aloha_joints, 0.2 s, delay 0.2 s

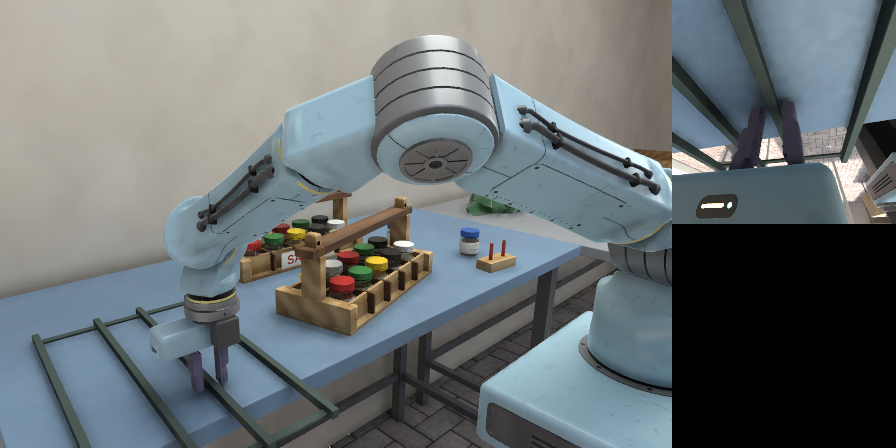R joints -79 64 -54 89 -103 -68 29, 442 431 19, 0 0 -100, -4 -100 0, 22. Torso joints 519. Base. Camera -93 696 383, 72 -64 -26, -67 -75 0
[-1.375, 1.124, -0.936, 1.556, -1.790, -1.194, 0.501, 0.31, 0.519, 0.000, 0.000, 0.000]

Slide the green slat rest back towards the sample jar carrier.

[-1.373, 1.134, -0.929, 1.542, -1.788, -1.192, 0.510, 0.31, 0.519, 0.000, 0.000, 0.000]
